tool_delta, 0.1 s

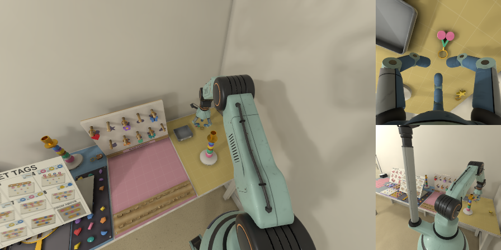R 93 699 661, -3 100 6, 93 1 38, 34, tips 0 -25 133, 21 13 133, -21 12 133. Base. Head -25 47. Camera 1562, 0 73 68, 100 0 0

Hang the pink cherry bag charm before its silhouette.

R502512512498492491499i500500500m500500500 B500500500
